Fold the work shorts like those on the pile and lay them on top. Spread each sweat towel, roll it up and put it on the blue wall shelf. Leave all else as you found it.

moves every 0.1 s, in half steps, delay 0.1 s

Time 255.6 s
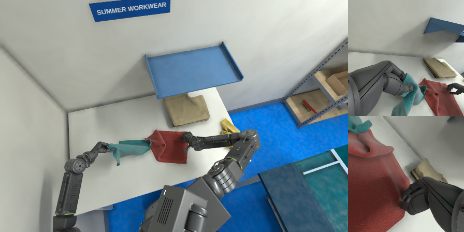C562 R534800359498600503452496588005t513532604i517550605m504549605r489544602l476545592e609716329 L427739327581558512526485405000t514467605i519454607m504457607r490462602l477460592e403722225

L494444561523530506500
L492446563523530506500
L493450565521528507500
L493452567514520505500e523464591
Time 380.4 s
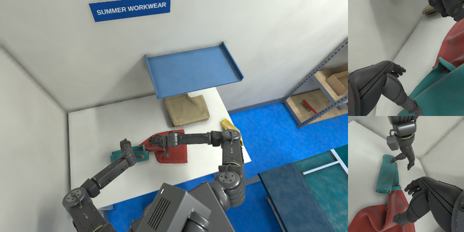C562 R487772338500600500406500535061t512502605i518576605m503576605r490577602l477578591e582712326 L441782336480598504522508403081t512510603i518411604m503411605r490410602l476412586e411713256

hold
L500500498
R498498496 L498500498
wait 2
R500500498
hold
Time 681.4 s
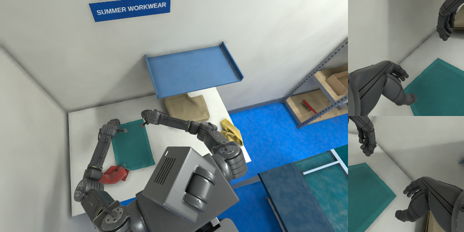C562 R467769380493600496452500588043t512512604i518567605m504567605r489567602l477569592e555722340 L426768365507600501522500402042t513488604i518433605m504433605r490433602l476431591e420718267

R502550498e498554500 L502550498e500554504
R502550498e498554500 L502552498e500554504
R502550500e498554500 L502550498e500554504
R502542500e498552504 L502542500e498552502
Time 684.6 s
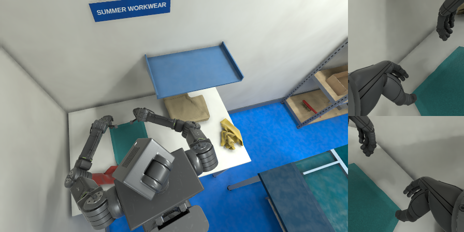C562 R450783393493600496455500590043t512512604i518567605m504567605r489567602l477569592e536736349 L409783380507600501518500402042t513488604i518433605m504433605r490433602l476431591e398732282

R504534500502506498500 L504534500
R502540500502508498500 L504542500
R502542502 L504544500500498500500
R500542502498506498500 L502544502
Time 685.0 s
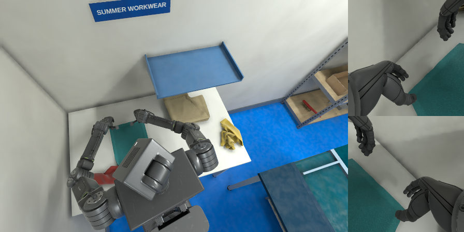C562 R450789393493600497459500591043t512512604i518567605m504567605r489567602l477569592e535738347 L409788380507600501519499402042t513488604i518433605m504433605r490433602l476431591e401733283

R500542504 L500542504498498500500
R498544504496502498500 L498542504496498500500
R500542504496500498500 L498542504494498500500
R500536502 L500536502496500500500
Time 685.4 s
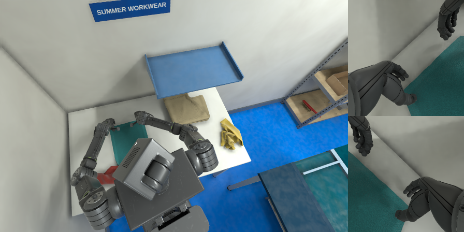C562 R450796394494600495460502592043t512512604i518567605m504567605r489567602l477569592e531739346 L409796380507600499520498402042t513488604i518433605m504433605r490433602l476431591e404734285

R500526500 L502528500
R502516498 L502516498
hold
hold
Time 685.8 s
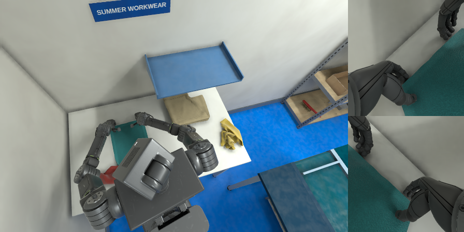C562 R450800394495600494460503592043t512512604i518567605m504567605r489567602l477569592e530739345 L409800381507600498520497402042t513488604i518433605m504433605r490433602l476431591e406735287

Lm499501500
Lt500501500
Rm500499500
R502502496t500505500i500495500m500495500r500495500l500495500 L502500496t500495500i500505500m500505500r500505500l500506500
R503502492498500498500 L503500492
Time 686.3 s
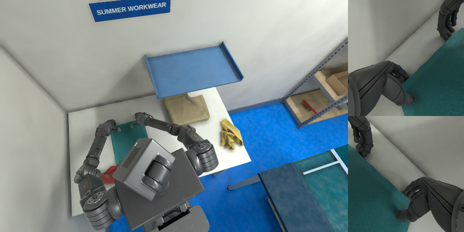C562 R450800394495600494460503592041t512512604i518566606m504566605r489566602l477567592e530739345 L409801381507600498520497402040t513487604i518434605m503434605r490434602l476432591e406735287

R505502488i500494500m500495500r500494500l500495500 L503500488498500500500i500505500m500505500r500505500l500506500
R507502487t500504500i500494500m500495500r500494500l500495500 L503500488t500496500i500505500m500505500r500505500l500506500
R505500490498500500500t500504500i500494500r500494500l500495500 L503500490496500498500t500497500i500505500m500504500r500505500l500506500
R505500490496500498500t501503500i500494499m500496500r500494500l500495500 L501500490t500497500i500505500m500504500r500505500l501506500
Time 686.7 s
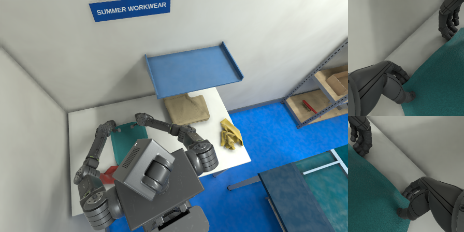C562 R451800393495600493460504592028t512519604i518558606m504560605r489558602l476560592e531739345 L410801379507600497520496402028t513481604i518440605m503441605r490441602l476441591e405735285

R505500492t501503500i500494499m500496500r500494500l500495500 L501500490t500497500i500505500m500504500r500505500l501505500
R505500492t500503500i500495500m500496500r500494500l500495500 L501500490498500500500t500497500i500505500m500504500r500505500l500505500
R505500492t500503500m500496500r500494500l501495500 L503500490498500500500t500497500i500505500m500504500r500505500l500504500
R505500492498500500500t500503500i500496500m500496500r500494500l501495500 L503498490t499497500i500505500m500504500r500505500l500504500
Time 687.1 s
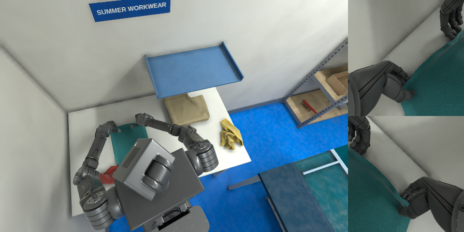C562 R451800391496600492460506592019t513523604i518553605m504555605r489551603l477554592e531740345 L410801378508600495520494402019t513477604i518446605m503446605r490447602l477447591e405735285

R505500492t500503501i500495500m500496501r500494500l500495500 L503498490498500498500t499497501i500506500m500504501r500505500l500504500
R505500492498500498500i500495500m500496501r500494499l500495500 L503498492496500498500t500497501i500506500m500504501r500505500l500504500
R505500492498500498500t500503501i500494500m500495500r501493499l500495500 L503500492t500496500i500506500m500505500r500505500l500504500
R505500492496500498500t500504500i500494500m500494500r501494500l500495500 L501500492t500494500i500507500m500506500r500506500l500505500
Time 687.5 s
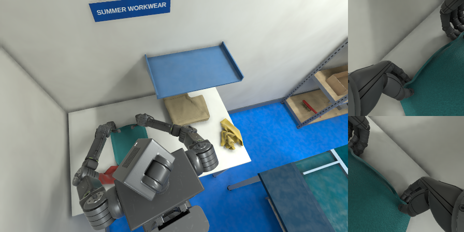C562 R452800390497599491460507591010t513527605i518548606m504550606r489543602l477548592e532740344 L410800376508599494520492402011t513474605i518451606m503451606r490453602l477452591e404735284

Rt500505500i500493499m500494500r500495500l500495500 L502500494498500500500t500494500i500508499m500506500r500506500l500505500
Rt500506500i500492498m500494500l500495500 Lt500493500i500510498m500506500r500506500l500505500
R502500498498500498500t499507500i499492498m500493499l500495500 L502500496496500500500t500495499i499505498m500507499r500505500l501505500
R502502498498500498500t499503499i499496499m500493499 Lt500496499m500507499
